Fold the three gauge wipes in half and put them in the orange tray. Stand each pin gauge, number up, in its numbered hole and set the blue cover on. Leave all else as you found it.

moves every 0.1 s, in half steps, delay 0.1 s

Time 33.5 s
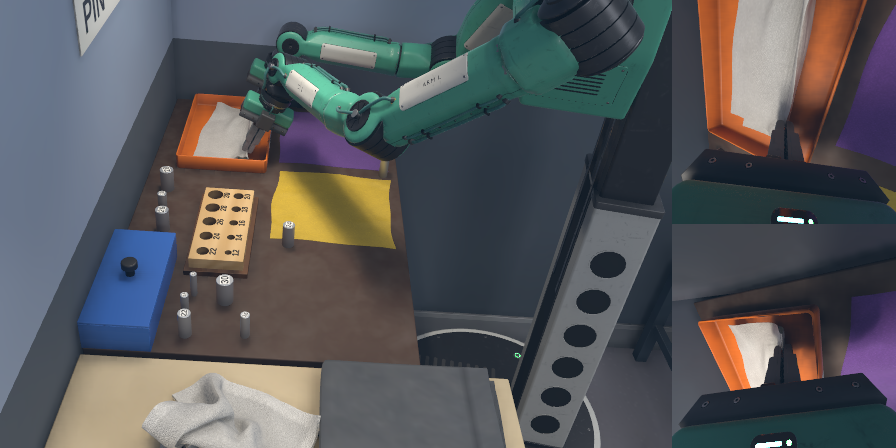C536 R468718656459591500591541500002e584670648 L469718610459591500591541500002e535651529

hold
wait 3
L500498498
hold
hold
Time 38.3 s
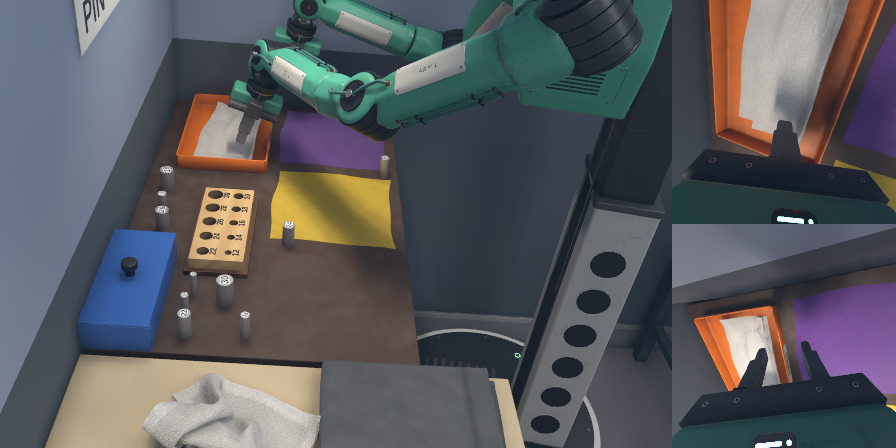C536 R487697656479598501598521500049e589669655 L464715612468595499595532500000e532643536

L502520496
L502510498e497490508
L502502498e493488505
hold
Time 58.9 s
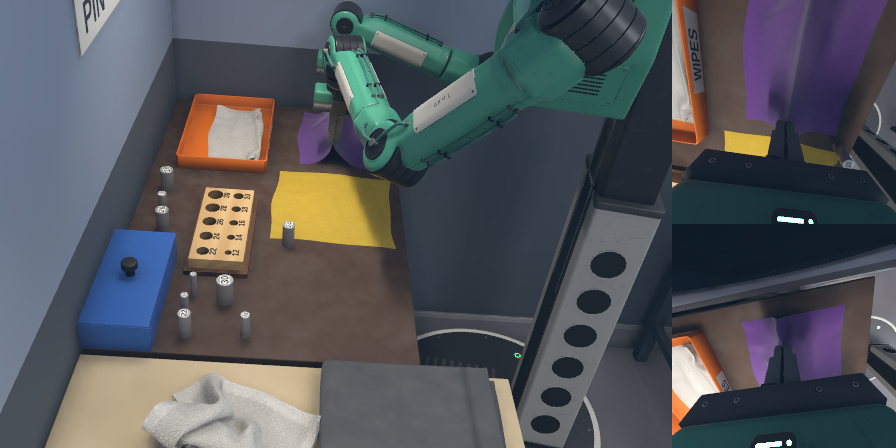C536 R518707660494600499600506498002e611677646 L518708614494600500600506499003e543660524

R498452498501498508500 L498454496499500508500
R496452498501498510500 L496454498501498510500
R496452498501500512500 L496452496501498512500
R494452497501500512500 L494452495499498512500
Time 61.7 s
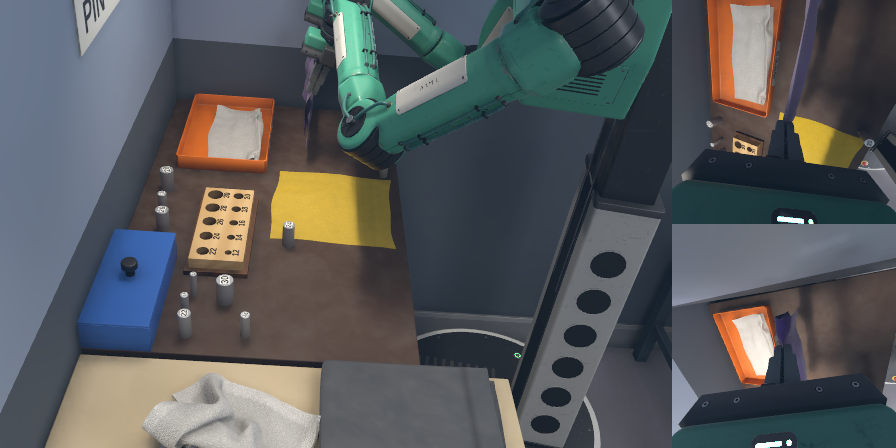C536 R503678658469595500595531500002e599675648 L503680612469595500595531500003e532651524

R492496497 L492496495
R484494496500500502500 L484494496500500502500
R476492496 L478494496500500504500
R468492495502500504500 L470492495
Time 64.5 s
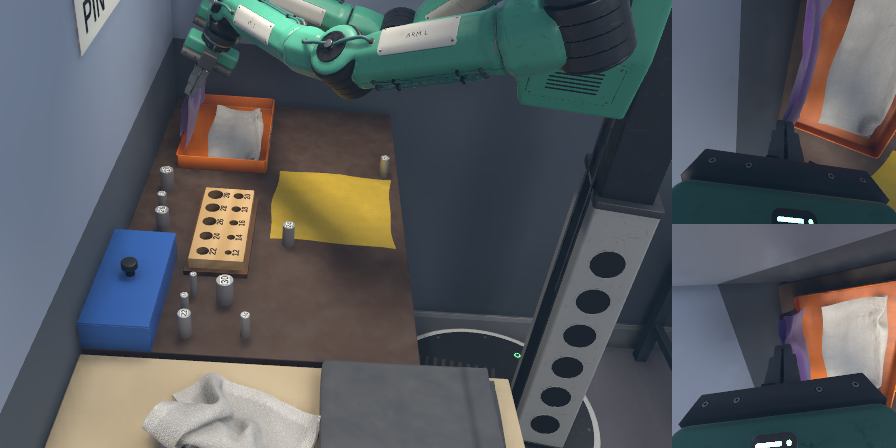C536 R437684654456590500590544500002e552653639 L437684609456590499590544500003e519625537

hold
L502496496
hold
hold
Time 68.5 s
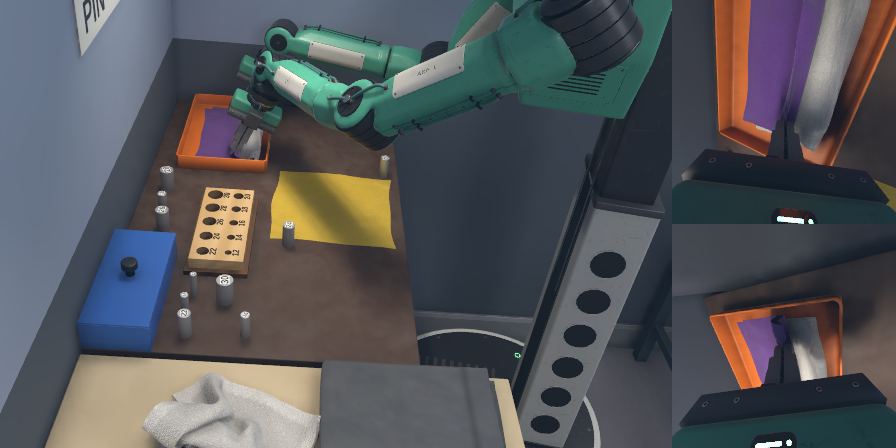C536 R462716654459591500591541499002e577670638 L462717609459591500591541500003e530646530

R502498498 L502498498
hold
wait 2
R500496498500500500520 L502496496500500500520
hold
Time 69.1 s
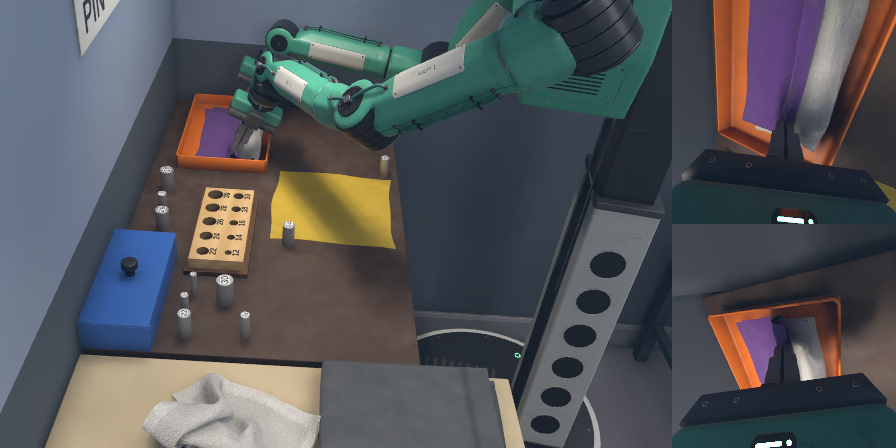C536 R462716654459591500591541499005e577670638 L462717609459591500591541500015e531646530

hold
hold
R502496498 L502496498
R504492498 L502492498
R504484498502498500510 L504484498500500500510
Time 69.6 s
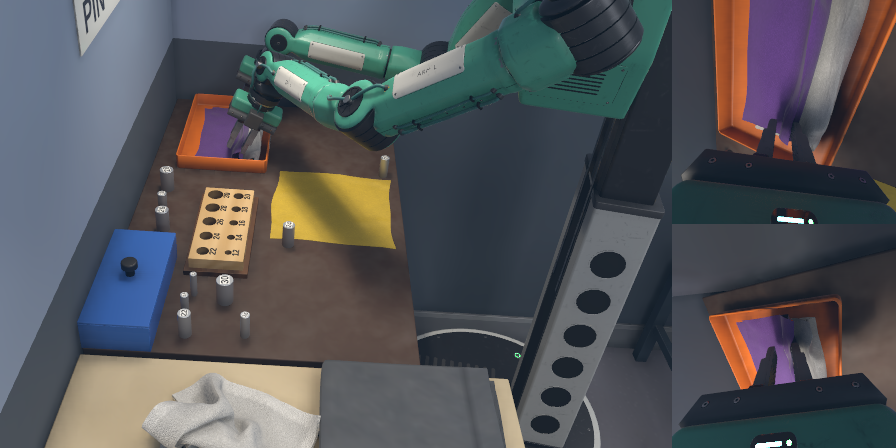C536 R462716654459591500591541499022e577670638 L462717609459591500591541500023e530646530

R506474499 L508474497
R510466499500500498512 L513466495500500498515
R516458498501500494500 L517458496501500494500
R521454494501500490505 L521454494501500490505
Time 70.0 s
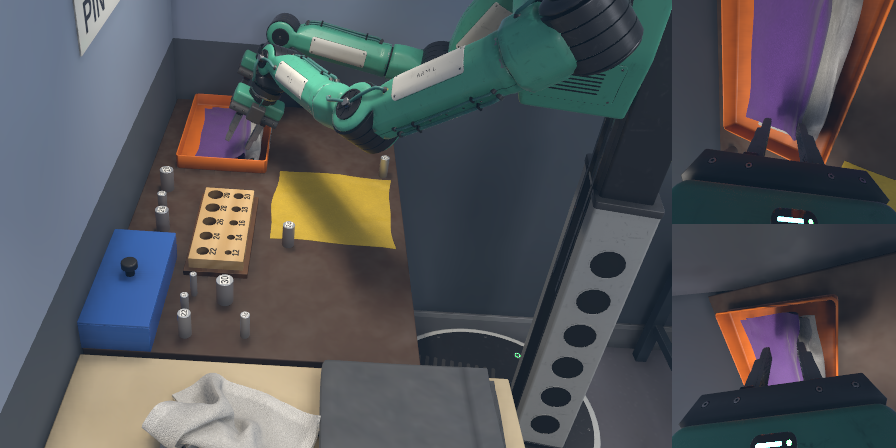C536 R464710654460592500592540500037e578670639 L464711609460592500592540500038e529646527

R525454493501500488500 L525454493501500488500
R529460491499500488503 L529460489499500488503
R531466489499500490500 L531466489499500490500
R533472487501500490500 L534474485499500490500
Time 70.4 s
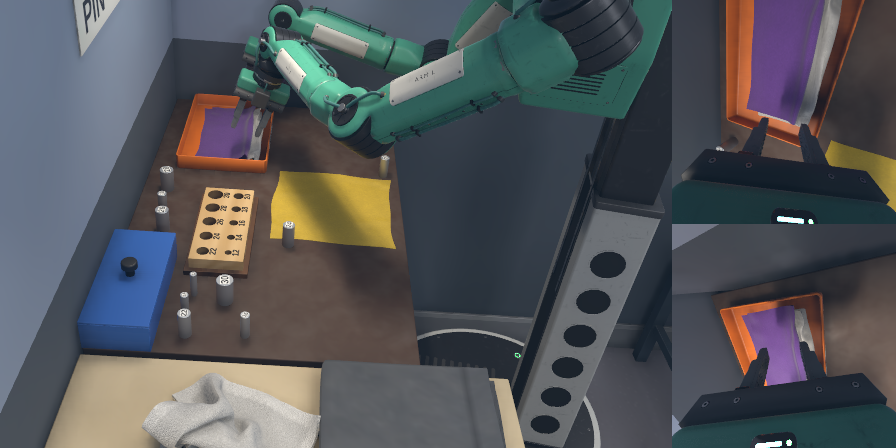C536 R469701653468595500595532500045e578670640 L470702608468595500595532500046e528647523

R536476484501500490500 L536476482501500490500
R538478480501500492503 L538478478501500492503
R541482474499500492500e514506501 L541482474499500492500
R543486474499500492500 L541486472499500492500
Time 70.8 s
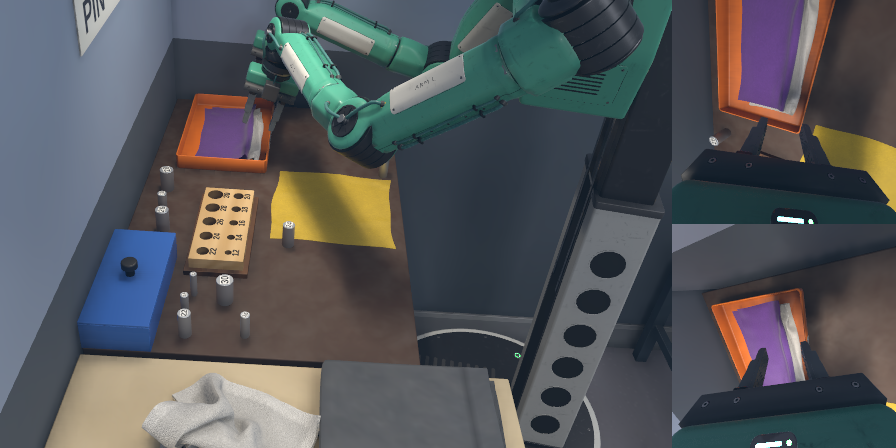C536 R477697649474597500597526500048e581671640 L477698604474597500597526500049e528650518

R539490476501500492500 L537490476501500494500
R530494479 L530496479501500494500
R520496484500500496500 L522498486e497504488
R511498491 L511498491
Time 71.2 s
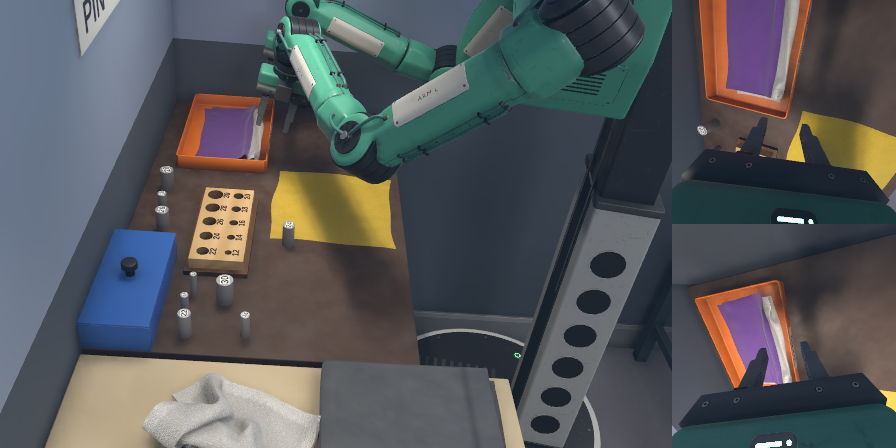C536 R484695645478598500598522500048e584673639 L484696600479598501598521500049e529653513

R504498496 L505498494
hold
hold
hold
R505498494 L505498494
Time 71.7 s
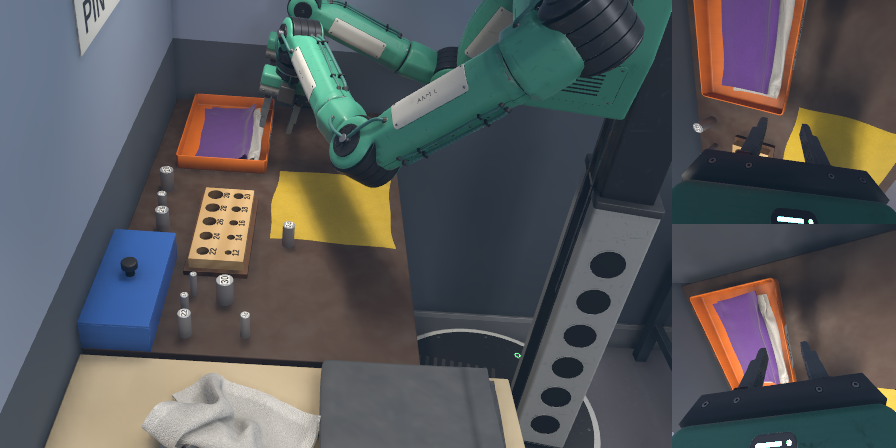C536 R485695645479598500598521500048e584673639 L485696599479598500598521500049e529653512

R507498491 L505498490500500498500
R510498483500500498500 L510498483
R515498475 L514498477500500498500
R519498468500500498500 L519500468
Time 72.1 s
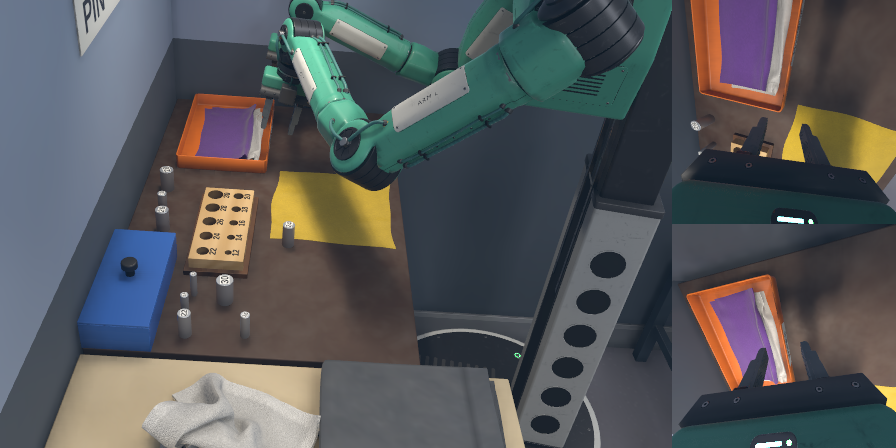C536 R487695642480598500598520500048e585674638 L487696596480598500598520500049e530655509

R524498462500500496500 L522498460500500496500
R527498455498500496500 L527498455
R531500449498500496500 L529500449498500496500
R536502445501500494500 L532502445499500494500
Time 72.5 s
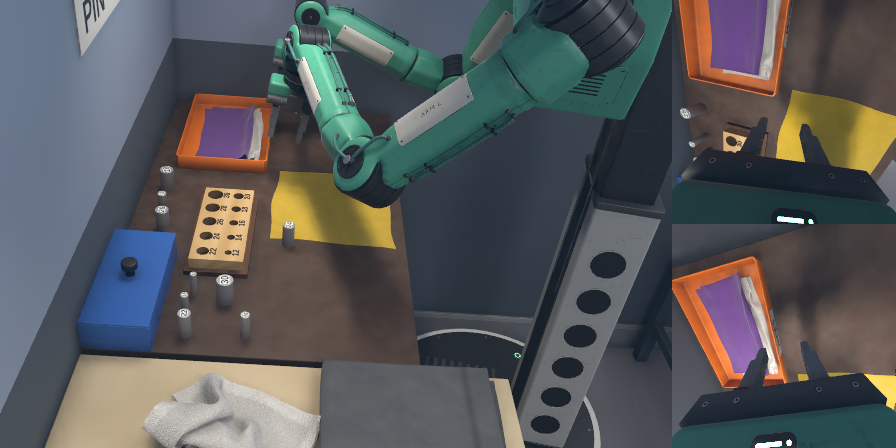C536 R491695634482598500598518500048e587676635 L491696588482598500598518500049e531657503

R536502443501500494500 L534502443499500494500
R534502443501500494500 L534502443501500494500
R534502445501500494500 L534502443501502494500
R534502445498500496500e514506477 L534504445499502494500
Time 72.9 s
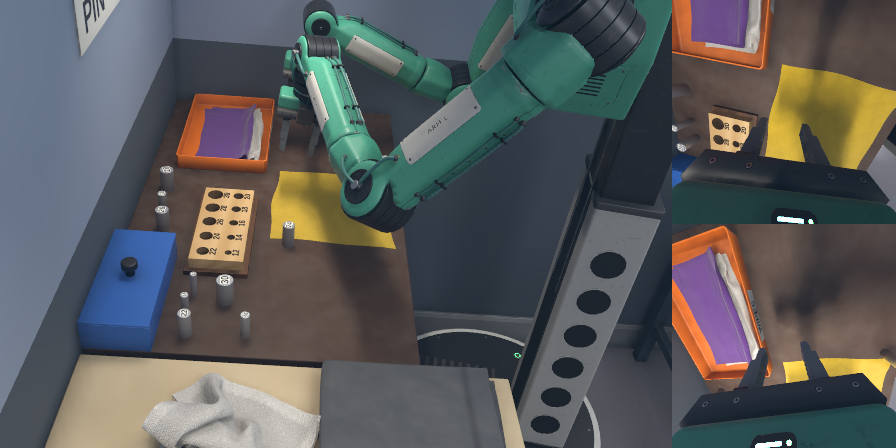C536 R499696621487599500599513500048e592679627 L499697575487599501599513500049e535662489

R536504445498500496500 L534504445499500494500
R536506447499500494500 L534504445499500494500
R536506447501500494500 L534506445499500494500
R536508445501500494500 L534508445501500494500
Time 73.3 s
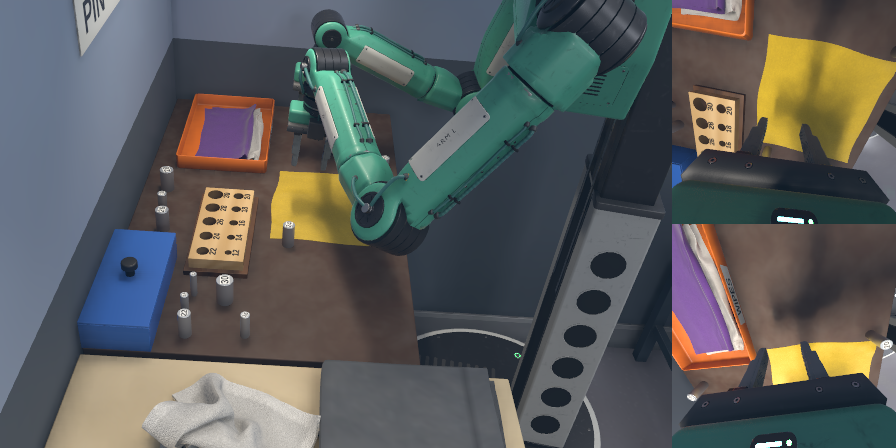C536 R507698609491600500600509500048e597680622 L506698563491600500600509499049e539664478

R538512442499502492500 L536512443501500494500
R540518442499502492500 L536518441499502492500
R538522444501500492500 L536524443499502492500
R535528451501500492500 L533530451499500492500
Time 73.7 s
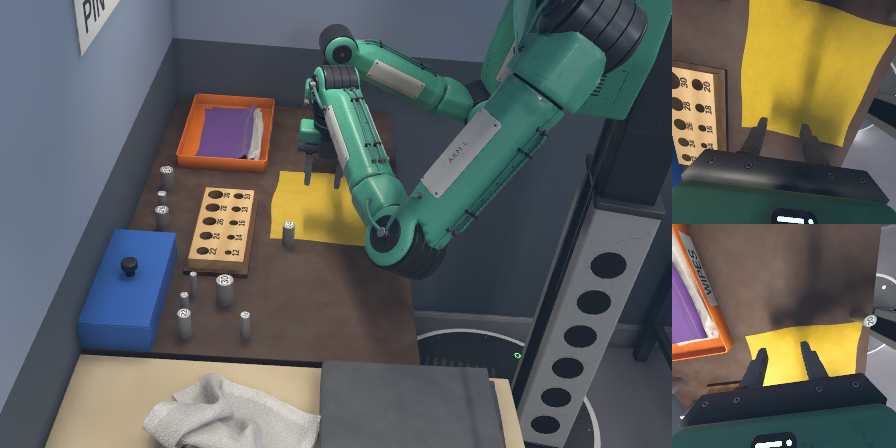C536 R514701598496600500600504499048e600682616 L513701553496600500600504498049e544666469

R528532463499500494500e516504486 L526532460499500492500
R521536476498500496500e515502493 L519538474
R513540487e514502497 L513542487500500498500
R509544491 L509544493
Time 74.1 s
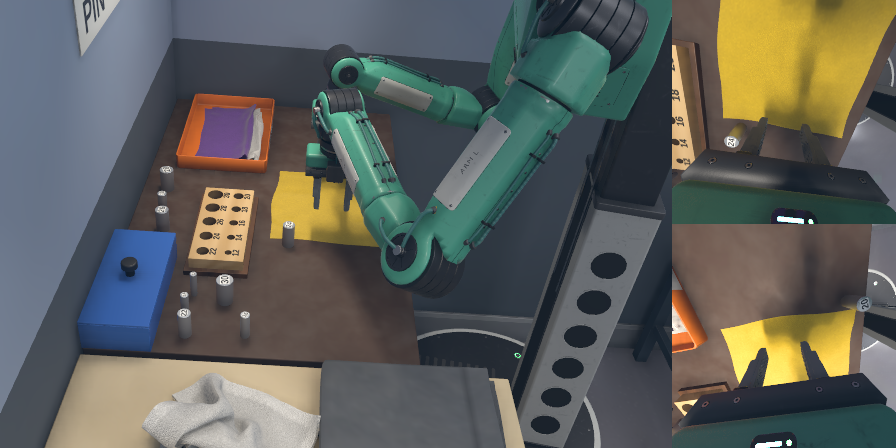C536 R519710591500600500600500499048e606683612 L518711545500600500600500498049e551667459

R507544495500500500500 L507542495
R504536498 L504536498
R504530498 L502530498
R502520500 L502520500
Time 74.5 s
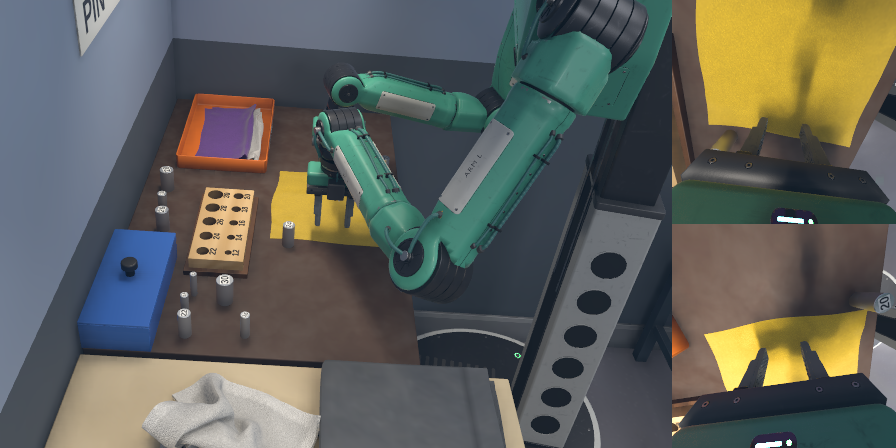C536 R519717590500600500600500499048e608683612 L518718544501600500600499498049e553668459

R502512500 L502512500
hold
hold
hold
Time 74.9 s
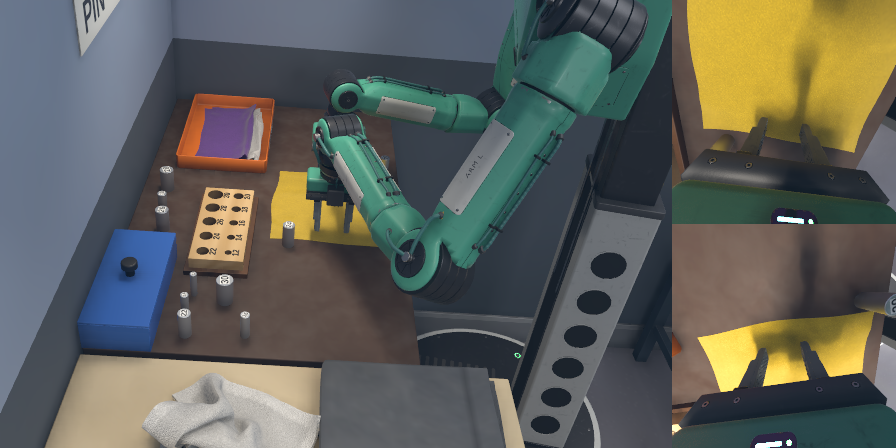C536 R519720590500600500600500499048e609683612 L519721544500600500600500498049e553668459

hold
hold
R502500502 L502500502
R502500504
L502498502
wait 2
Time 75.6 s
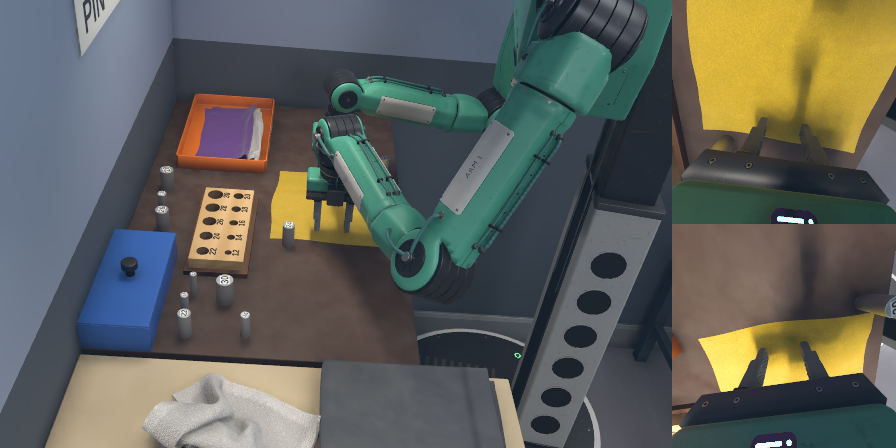C536 R519720591500600500600500499048e609683612 L519721544500600500600500498049e553668459

L502500500
R502504500 L502504500
R502510500 L502510500
R502512500 L502510500
R500508500 L502506500
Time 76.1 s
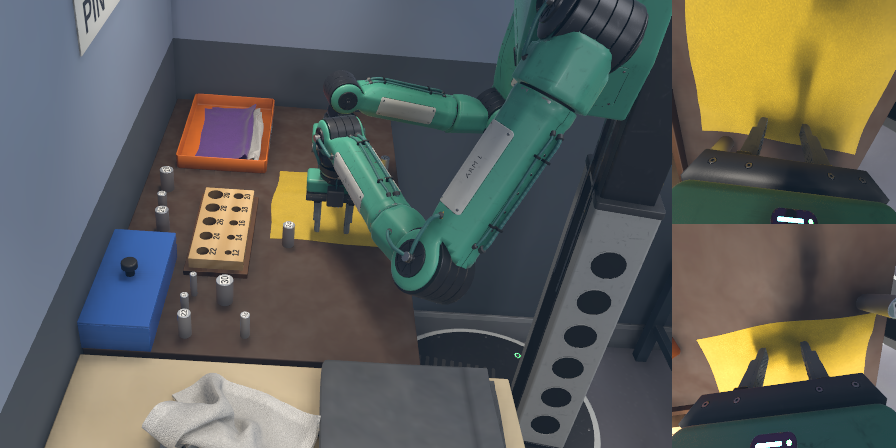C536 R520722591500600500600500499048e609683612 L519722544500600500600500498049e554668459

R500504500 L502504500
R502504500 L502506500
L502506502
hold
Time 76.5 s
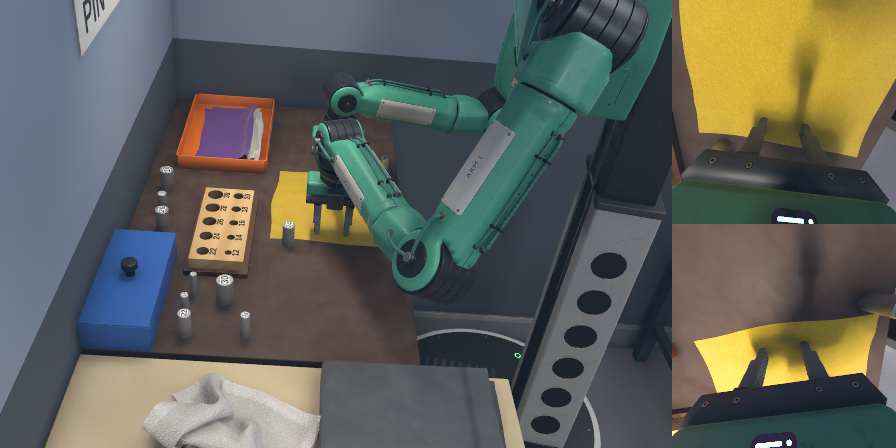C536 R519722591500600500600500499048e609683612 L519723544500600500600500498048e554668459

hold
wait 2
R500504500500500500496 L502504500500500498497
hold
R502504500
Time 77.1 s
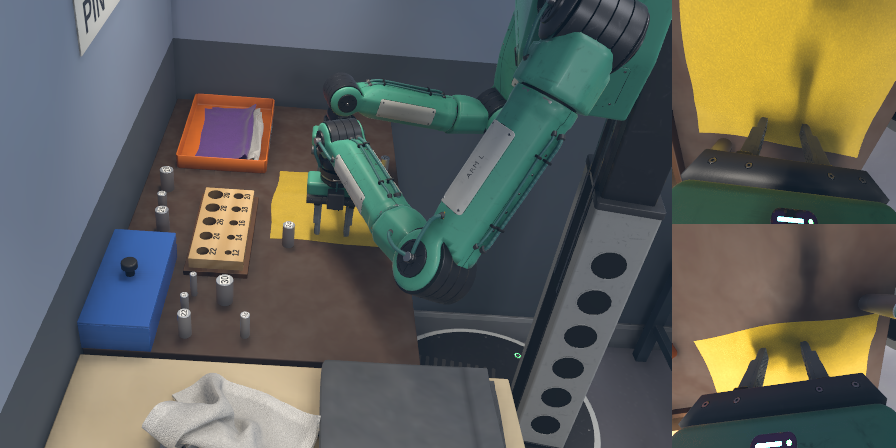C536 R519722591500600500600500499044e609683612 L518723544500600500600500499046e554669459

hold
L504504500500500500497
hold
R502504500500500500495 L504504500500500498497
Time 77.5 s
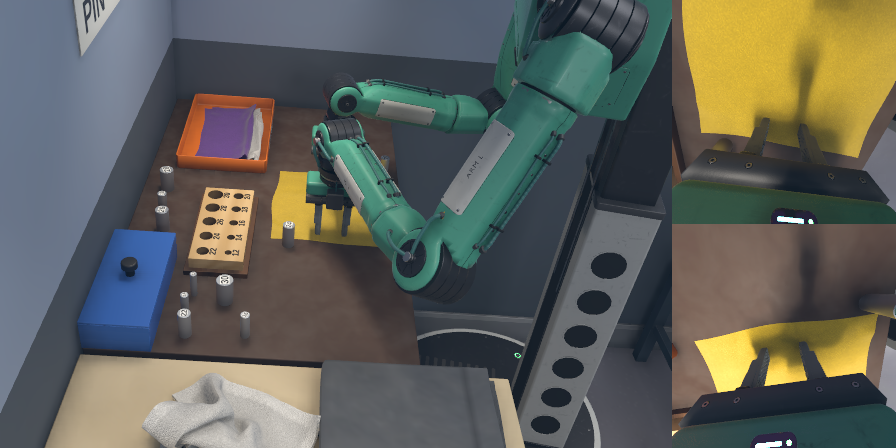C536 R519722591500600500600500499045e609683612 L518723544500600499600500499043e554669459

hold
R502504500500500500497 L504504500500500500497
hold
R502504500500500500496 L504502500500500498496
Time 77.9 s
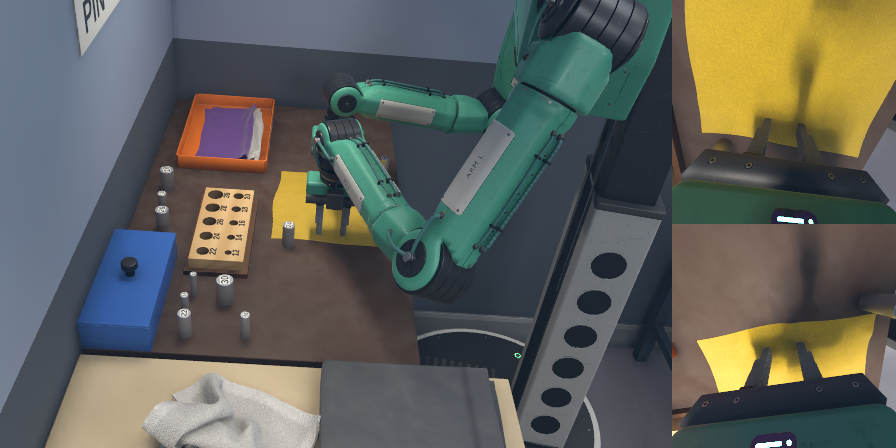C536 R519722591500600500600500499038e609683612 L518723544500600500600500499038e554669459

L504504500
R502504500500500500497
hold
R502504500498500500496 L504504500500500500495
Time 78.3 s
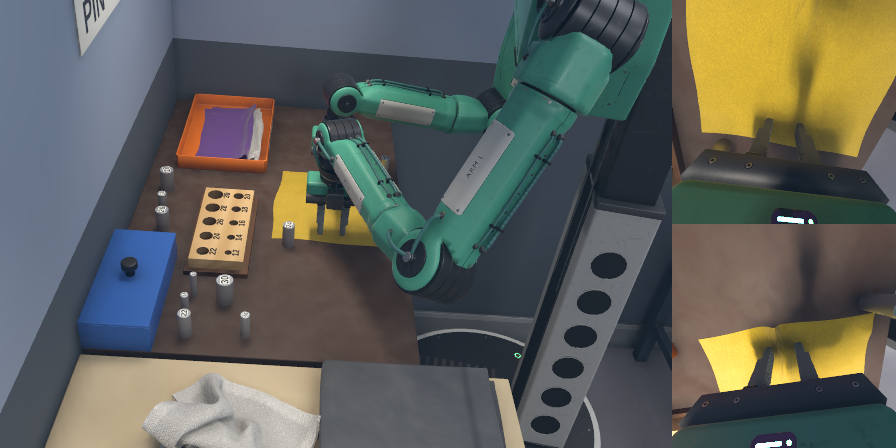C536 R519722591500600500600500499032e609683612 L518723544500600500600500499034e554669459

hold
L504504500500500498497
hold
R502504500500500500494 L504504500500500500496
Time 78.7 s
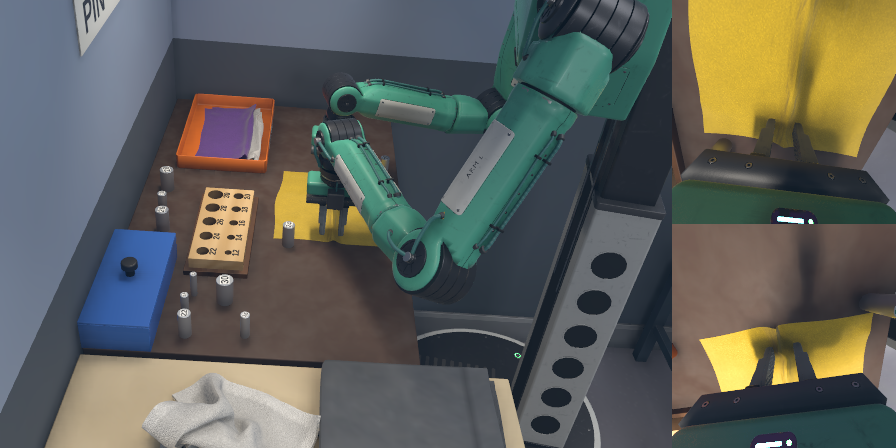C536 R519722590500600500600500499028e609683612 L518723544500600500600500499027e554669459

hold
L504504500
L504504500500500498497
hold
